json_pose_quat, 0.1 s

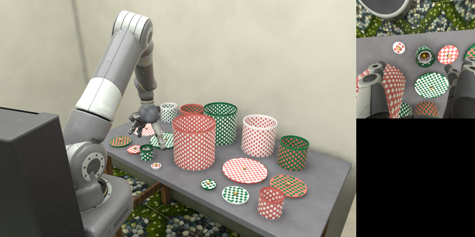R 621 102 112, 0 0 -100, 42 91 0, 152, tips 0 -90 176, 30 120 161, 0 88 179, -30 120 161. Base. Camera -372 -455 718, 84 35 -41, 37 -93 -3
{"arm": {"position": [0.621, 0.102, 0.112], "rotation": [0.001, 0.216, 0.976, -0.002], "gripper": 0.152, "thumb": [0.000, -0.090, 0.176], "index": [0.030, 0.120, 0.161], "middle": [0.000, 0.088, 0.179], "ring": [-0.030, 0.120, 0.161]}, "base": [0.000, 0.000, 0.000]}

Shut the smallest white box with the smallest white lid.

{"arm": {"position": [0.616, 0.097, 0.122], "rotation": [0.001, 0.194, 0.981, -0.002], "gripper": 0.133, "thumb": [0.000, -0.080, 0.176], "index": [0.030, 0.125, 0.156], "middle": [0.000, 0.077, 0.179], "ring": [-0.030, 0.125, 0.156]}}
